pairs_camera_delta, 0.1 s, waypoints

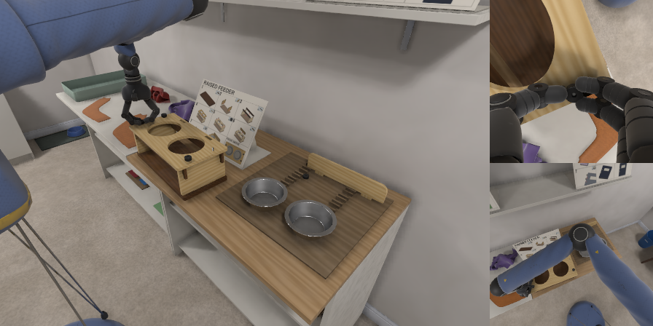R -440 -173 1208, 0 83 56, -98 10 -15, 10, tips 0 -17 157, 15 14 160, -15 17 160. Base. Camera 685, 0 -83 -56

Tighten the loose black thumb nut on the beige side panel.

position x=+0 y=-1 z=+1 rotation rx=+0.0 ry=+7.2 rz=+4.6 grip=-10 thumb thumb_x=+0 thumb_y=+12 thumb_z=-7 index index_x=+0 index_y=-11 index_z=-6 middle middle_x=+0 middle_y=-12 middle_z=-6 | base forward=+0 left=+0 turn_left=+0.0
